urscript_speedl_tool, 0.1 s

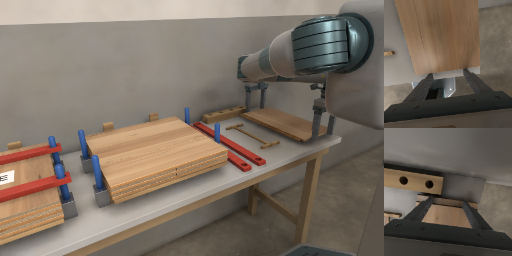R 341 490 1406, 0 100 1, 86 0 52, 96. L 556 491 1050, 0 100 -1, 86 1 52, 96. Base. Camera 524, -1 39 92, 100 2 0

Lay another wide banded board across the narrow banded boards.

speedl(in_tool([-0.010, 0.000, 0.004, 0.00, 0.00, 0.00]), a=5) # right
rq_move(65) # right
speedl(in_tool([0.018, 0.001, 0.002, 0.00, 0.00, 0.00]), a=5) # left
rq_move(63) # left
set_base([0.000, 0.000, 0.00])
